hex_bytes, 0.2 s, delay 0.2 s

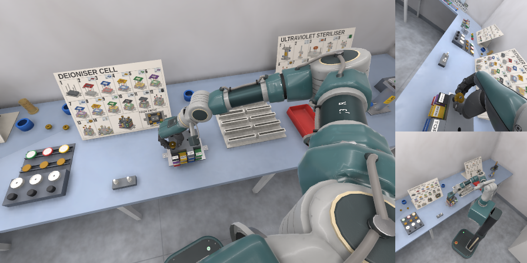R -96 583 346, -1 100 0, -100 -1 2, 16, tips 16 28 124, 24 59 126, 7 60 126, -10 43 56, -22 41 51. Base. Head -27 55. Camera 713, 0 82 57, 100 0 0

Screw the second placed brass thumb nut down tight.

8007FB806800800800FBD800800800800800800800800800800800800800800800800800800800800
